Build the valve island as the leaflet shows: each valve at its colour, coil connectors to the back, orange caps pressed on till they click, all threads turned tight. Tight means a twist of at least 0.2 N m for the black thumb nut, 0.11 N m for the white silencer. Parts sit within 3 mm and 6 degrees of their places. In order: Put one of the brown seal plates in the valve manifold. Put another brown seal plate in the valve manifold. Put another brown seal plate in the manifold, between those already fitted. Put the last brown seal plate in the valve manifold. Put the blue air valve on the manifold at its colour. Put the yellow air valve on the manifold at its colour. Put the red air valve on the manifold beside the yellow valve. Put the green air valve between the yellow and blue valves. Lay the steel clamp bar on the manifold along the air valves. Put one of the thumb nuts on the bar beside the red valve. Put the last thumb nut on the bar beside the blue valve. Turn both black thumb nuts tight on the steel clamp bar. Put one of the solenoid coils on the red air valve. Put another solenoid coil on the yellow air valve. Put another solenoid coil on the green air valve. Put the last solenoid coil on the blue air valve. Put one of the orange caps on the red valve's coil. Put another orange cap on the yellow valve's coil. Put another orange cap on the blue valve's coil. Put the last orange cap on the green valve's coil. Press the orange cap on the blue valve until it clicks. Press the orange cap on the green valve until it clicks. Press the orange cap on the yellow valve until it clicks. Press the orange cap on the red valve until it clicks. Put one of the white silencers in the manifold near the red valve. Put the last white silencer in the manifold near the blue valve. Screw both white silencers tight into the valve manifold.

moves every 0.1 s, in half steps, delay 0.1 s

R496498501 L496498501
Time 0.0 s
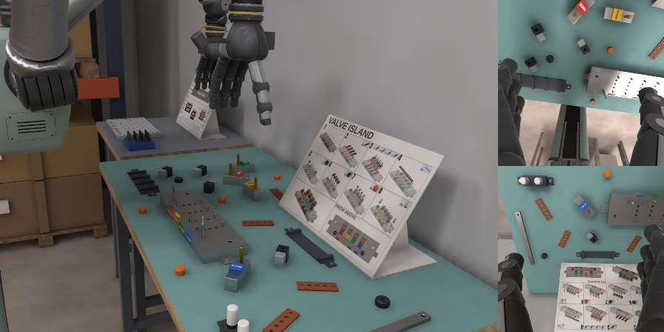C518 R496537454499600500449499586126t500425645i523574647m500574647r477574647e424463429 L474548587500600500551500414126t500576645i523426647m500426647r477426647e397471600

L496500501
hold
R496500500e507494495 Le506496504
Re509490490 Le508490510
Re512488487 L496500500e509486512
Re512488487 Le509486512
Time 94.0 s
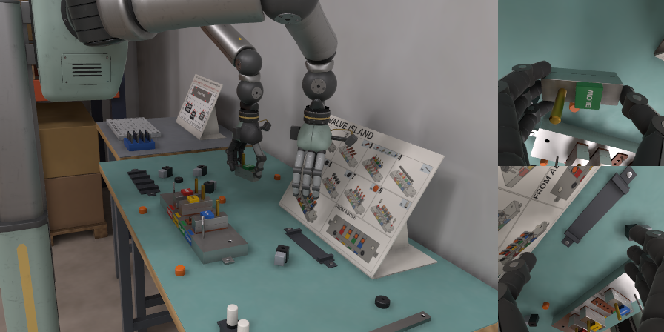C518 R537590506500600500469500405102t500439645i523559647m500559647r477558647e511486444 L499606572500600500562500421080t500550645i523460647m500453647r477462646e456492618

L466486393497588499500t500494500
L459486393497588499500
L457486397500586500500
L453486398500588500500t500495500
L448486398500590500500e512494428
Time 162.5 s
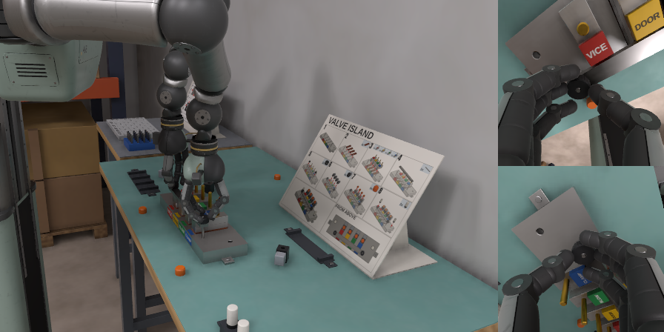C518 R475606491500600501401500512021t500483645i523508644m500522648r477508644e476499426 L450605542500600499471499404022t500517644i523490644m500478647r477490644e470488597

R493500499500616500500t500514495m500484495e498512494 L497500503502604499500
R493500499501616502500 L499500503500604500500
R494500500501618502500 L500500504498606501500
R494500500498616501500 L500498504500598500500
R494500502500618500500e499512503 L500500504500562500500
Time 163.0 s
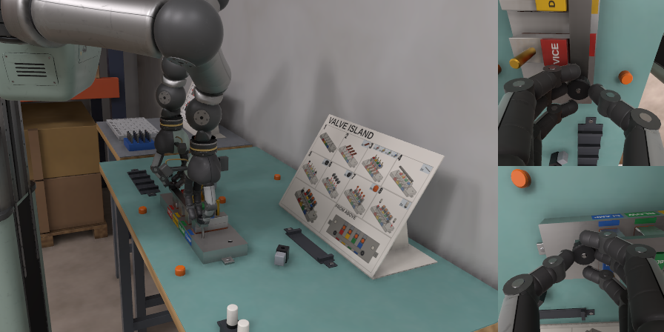C518 R474606490500600501465499594021t500484644i523508644m500523648r477508644e474503423 L449605542500600500404500471022t500517644i523490644m500478647r477491644e470483592

R495500504500618500500e503492503 L500500506500522500500
R497500503500618500500t500511496m500481494e502496506
R501500504500620500500
R500502504500618500500e498514494
R497502503500610500500
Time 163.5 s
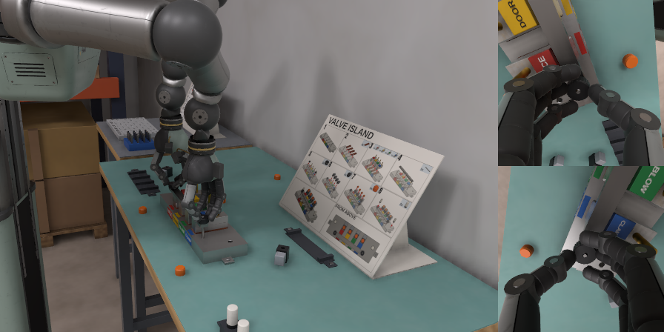C518 R473605490500600500568500574021t500485644i523508644m500524648r477508644e474504423 L449605542500600499400500499021t500517644i523490644m500478647r477491644e470482592

R496502506502568499500
hold
R499504507500506500500t500505499i500502501m500484495r500502501
R499504507500502500500t500501500i500505502m500487496r500505501
hold
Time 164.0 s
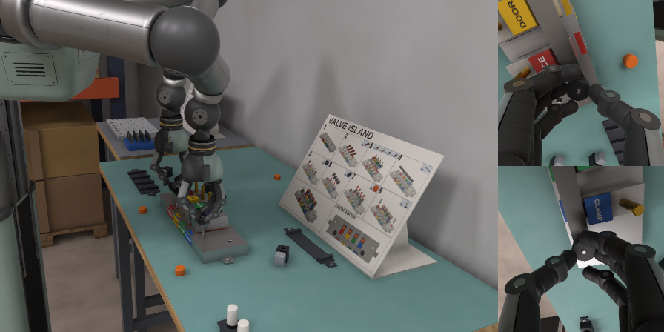C518 R473605490500600500596500529018t500486644i523507644m500522648r477508644e474506422 L449605542500600499400500499021t500517644i523490644m500478647r477491644e470482592

Rt500501500i500503501m500491498r500502501 Lt500491497m500511497
Rt500501500i500499500m500497500r500498500 L500500506502498499500t500497499m500504499
Ri500497499m500501500 Lt500501500m500499500
R496502506502498499500t500501500i500498499m500501500 L500500504500498500500i500499500r500499500
Rt500499500i500499499m500501500r500500499 L501500504500496500500t500501500i500498500m500499500r500498500
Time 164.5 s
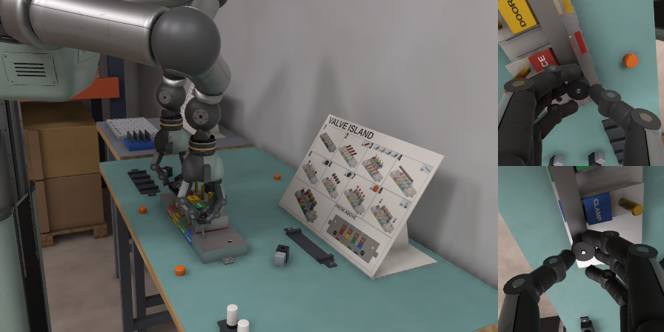C518 R473605490500600500596500529021t500485644i523510645m500523648r477510645e474506423 L449605542500600500400500499024t500518644i523490644m500477648r477491644e470482591

R499502507500498500500i500501500m500501500r500501500
R498502505499496498500t500497500i500503500m500503500r500504500 L499500503499496498500t500502500i500496500m500497500r500496500
R498502505499492498500t500492500i500510501m500506499r500510501 L498500501499492498500t500507500i500490501m500494499r500490501
R500500504500482500500t500488500i500513501r500512501 L498500501500482500500t500508500i500489502m500496499r500488502
R499498503500442500500t500488500i500511501m500502498r500510501e503488501 L498500501500444500500i500491502m500499499r500490502e500504504
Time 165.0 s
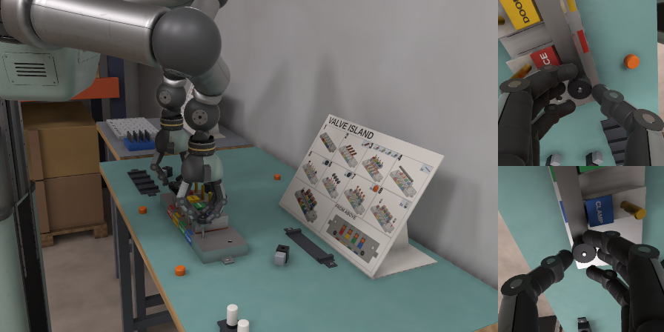C518 R473606490500600500594500533028t500481644i523513645m500527648r477514645e474506423 L449605542500600500400500495030t500522645i523485645m500474647r477486644e470482592

R500498500502402499500t500495500i500507501m500499499r500507501 L497498499500402500500t500502500i500494501m500502500
R500498500502386499500m500497500 L497498499500386500500r500497501
R497498499500390500500t500501501i500502501m500497500e504480505 L497500499500390500500m500502500
R498498501499432498500m500497500 L498500501499432498500
R499498503500476500500t500501500 L498498501499476498500r500499500
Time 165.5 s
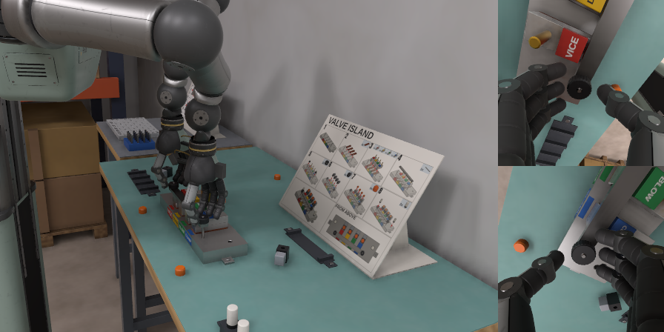C518 R474606490500600501540500592037t500472645i523524646m500527647r477524647e475503423 L450605542500600500436500423035t500527645i523476646m500474647r477476647e470486595

hold
hold
Rt500502500i500498500m500498500r500498500 Lt500499500i500501500m500502500r500502500
Rt500505500i500494500m500494500r500495500 Lt500495500i500505500m500505500r500506500
Rt500509500i500491500m500491500r500492500 Lt500492500i500508500m500509500r500509500
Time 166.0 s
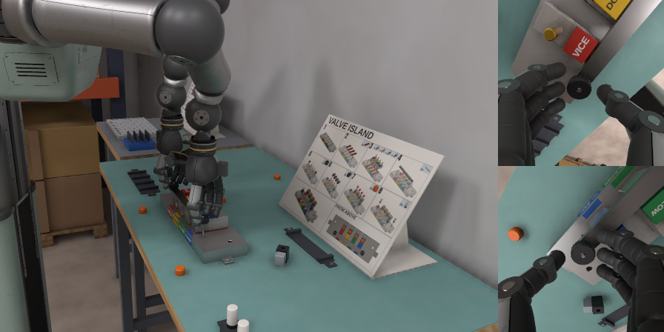C518 R474606490500600501530500595034t500473645i523524647m500525647r477524647e475502424 L450605542500600500444500417034t500527645i523475646m500475647r477475647e470486595

Rt500511500i500489500m500496500r500490500 L496500501t500489500i500510500m500511500r500510500
Rt500510500i500494500m500500499r500495500 Lt500489500i500510500m500500499r500505500
Rt500499500i500494500m500501499r500495500 Lt500501500i500505500m500498499r500505500
Rt500503499i500499500m500495499r500499500 Lt500498499i500499500m500505499r500501500
Rt500508497i500497498m500490498r500497499 Lt500494497i500500499m500510498r500503499
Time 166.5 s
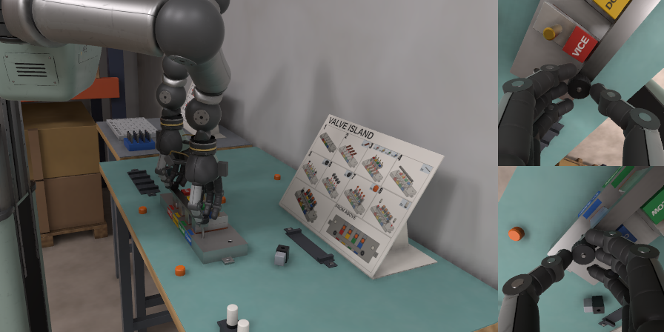C518 R474606490500600500530500595025t500481646i523513647m500524647r477515647e475502424 L449605542500600500444500417024t500519646i523487647m500477647r477486647e470486595

Rt500514494i500495497m500488497r500495497 Lt500488496i500504498m500513497r500505498
Rt500515493i500494497m500488496r500494497 Lt500485494i500506497m500513496r500506497
Rt500515494 Li500505498
Rt500513495m500487497 Lm500514496
R499498503499506498500i500499500m500486496r500499500 L499500503500506500500
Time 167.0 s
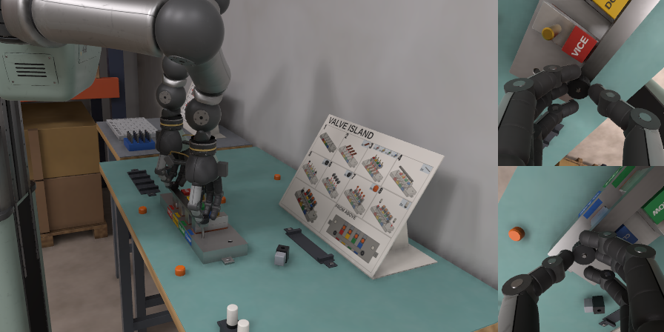C518 R474606490500600500530500595022t500484644i523507644m500523647r477509644e475502424 L449605542500600500444500417022t500517644i523491644m500478647r477492644e470486595

R500498504499538498500 L499500503500538500500t500488495
R498500505500572500500 L499500503500572500500
R497500503500590500500 L499500503500588500500
R499500503500594500500e497512499 L498500505500592500500e499480486
R498500505500594500500 L497500508500592500500
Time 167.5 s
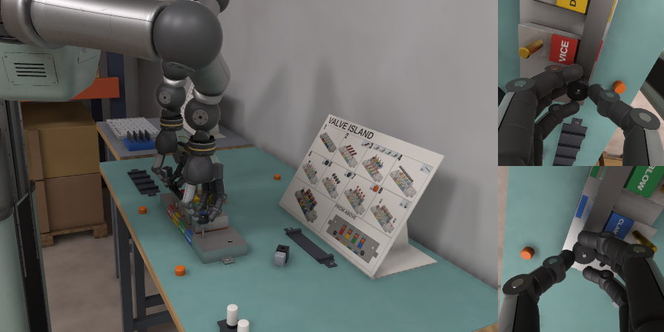C518 R474606490500600500569500573021t500485644i523506644m500523647r477508644e474504423 L450605541500600500414500449021t500517644i523492644m500478648r477493643e470485593

R497500508500588500500 L499500507500588500500
R498504505500554500500t500506499i500502501m500488497r500501501 L499500509502554499500
R499506503500520500500t500503499m500492498r500502501 L501502508502520499500m500516495r500500501
Rt500504499m500492498r500501501 Lt500495499i500498501m500513496r500498501
Rt500505498m500492498 Lt500496499m500510497r500497501
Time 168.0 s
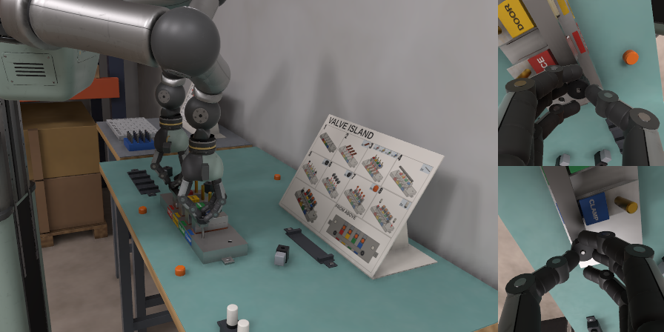C518 R474605490500600500597500522013t500489642i523507644m500520647r477509644e474506423 L449605542500600500400500505017t500513642i523492644m500478648r477493644e470481591

Lt500497500i500498501
Rt500501500i500504501m500495499r500503501 Lt500501501i500495501m500506498r500495501
R497506503502500499500t500491502i500512502m500500499r500510501 Lt500509503i500489502m500500499r500489502
Rt500485503i500516502m500504500r500515502 L499506503500498500500t500515503i500486502m500497499r500486502
R497506503500498500500t500483503i500514501m500505500r500513501 Lt500516503i500489501m500496499r500488501
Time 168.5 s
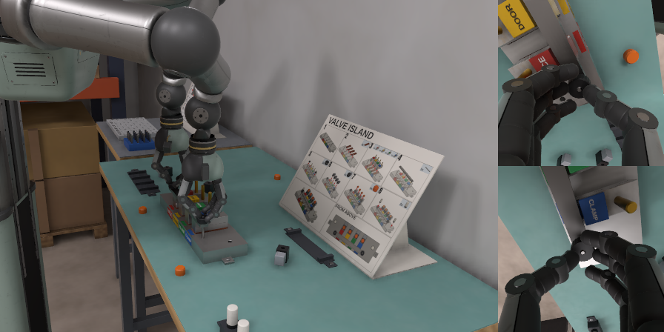C518 R474605490500600500597500522014t500489642i523511645m500520647r477512646e474506422 L449605542500600500400500506015t500512642i523486645m500479647r477487645e469480591

Rt500482503 L494506502500498500500t500518504
R493506503500496500500t500481504r500503500 L493506503500496500500t500519504i500497500
R492506501500492500500t500482504 L490506502500492500500t500520505
R496498500499484498500t500496501 L492506501499484498500t500519504
R498496501499454498500t500503500e503488503 L497500499499454498500t500502501
